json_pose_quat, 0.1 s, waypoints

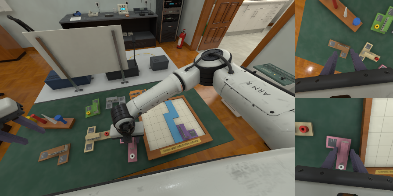R 306 40 809, 0 0 -100, -6 -100 0, 46. L 350 410 949, 0 0 -100, 61 -79 0, 46. Base. Camera 145 -13 1342, 62 -11 -77, -17 -99 0
{"right": {"position": [0.306, 0.040, 0.809], "rotation": [0.001, -1.000, 0.029, 0.002], "gripper": 0.046}, "left": {"position": [0.350, 0.410, 0.949], "rotation": [0.001, 0.947, 0.323, 0.001], "gripper": 0.046}, "base": [0.000, 0.000, 0.000]}

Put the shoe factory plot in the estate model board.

{"right": {"position": [0.306, 0.040, 0.805], "rotation": [-0.004, -1.000, 0.028, -0.002], "gripper": 0.006}, "base": [-0.001, 0.000, 0.000]}
